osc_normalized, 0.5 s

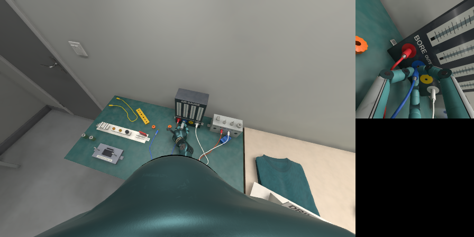R 538 -81 852, 91 -32 -26, -17 -86 48, 6, tips 0 -10 150, 13 8 149, -7 4 148. Base. Camera 97 -4 1598, 55 -4 -83, -7 -100 0

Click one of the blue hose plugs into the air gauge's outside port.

[-0.046, 0.019, 0.005, 0.000, 0.000, 0.000, 0.84, 0.000, 0.000, 0.000, 0.000, 0.000, 0.000, 0.000, 0.000, 0.000, 0.000, 0.000, 0.000]
